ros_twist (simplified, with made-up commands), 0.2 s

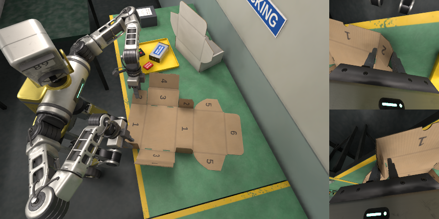R 354 -166 53, 40 2 -91, -3 100 1, 20. L 338 100 58, 8 -21 -97, -1 98 -22, 40. Base. Camera 537 -459 881, -6 50 -86, 99 12 1

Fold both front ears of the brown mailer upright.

right_twist: {linear: {x: 0.004, y: 0.001, z: 0.000}, angular: {x: -0.01, y: -0.02, z: 0.01}}
right_gripper: {position: 0.000}
left_twist: {linear: {x: 0.018, y: -0.124, z: 0.055}, angular: {x: -0.06, y: -0.08, z: 0.00}}
left_gripper: {position: 0.040}
cmd_vel: {linear: {x: 0.000, y: 0.000}, angular: {z: 0.00}}
